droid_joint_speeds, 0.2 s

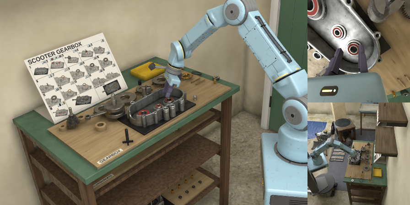R joints 44 42 15 93 7 39 98, 588 -285 84, 37 16 -92, 40 -92 0, 40. Torso joints 491. Camera 289 1115 847, 21 -84 -50, -98 -20 -8

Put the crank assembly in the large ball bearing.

[-0.44, -0.16, -0.30, -0.37, -0.17, 0.48, 0.43, 0.49, 0.000]
